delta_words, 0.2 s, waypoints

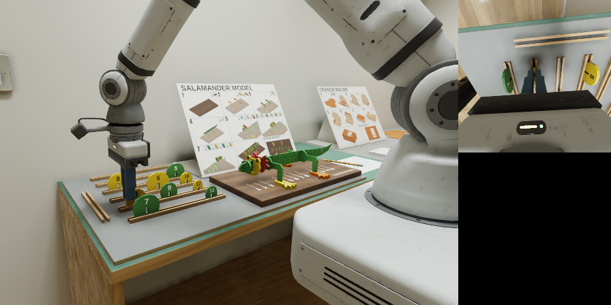R -210 247 610, -1 100 0, -61 -1 80, 4. Base. Camera 293, 1 24 97, 100 -2 0

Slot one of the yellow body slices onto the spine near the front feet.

R up 20 close 4 B500500500
